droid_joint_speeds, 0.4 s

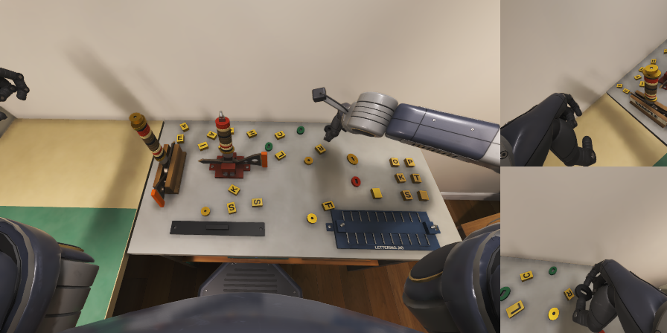R joints 57 87 -104 111 43 -69 99, 506 -227 914, 9 15 -98, 88 -48 0, 12, tips 18 27 107, 17 64 108, 6 44 63, -10 42 56, -22 42 51. L joints 85 74 -46 83 84 -96 -19, 419 499 1078, -1 -9 -100, -98 18 0, 26, tips 16 -19 107, 16 -75 108, 6 -44 74, -10 -40 66, -21 -39 59. Torso joints 565. Base. Head 1 60. Camera 99 2 1409, 50 1 -87, 2 -100 0

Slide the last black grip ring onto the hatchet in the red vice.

[-0.50, 0.22, 0.36, 0.11, 0.37, -0.32, 0.00, 1.00, 0.000, 0.000, 0.000, 0.000, 0.000, 0.000, 0.000, 0.000, 0.000, 0.000, 0.000, 0.000, 0.000, 0.000, 0.000, 0.00, 0.01, 0.00, 0.00, 0.00, 0.00, 0.00, 0.74, 0.000, 0.000, 0.000, 0.000, 0.000, 0.000, 0.000, 0.000, 0.000, 0.000, 0.000, 0.000, 0.000, 0.000, 0.000, -0.002, 0.000, 0.000, 0.000, 0.00, 0.00]
